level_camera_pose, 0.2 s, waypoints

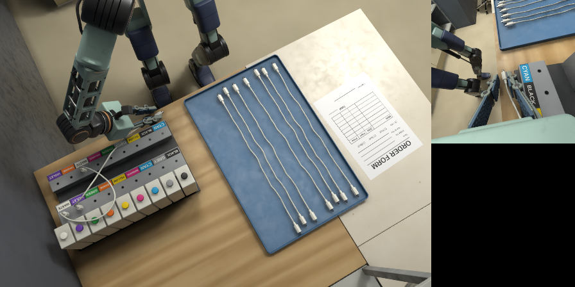R -193 1135 403, 58 72 38, 54 0 -84, 21. Base. Camera 1160, 0 96 26, 100 0 0
R452784351558572538554500416021 B500500500

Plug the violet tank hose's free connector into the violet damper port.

R452784351558573537555499416000
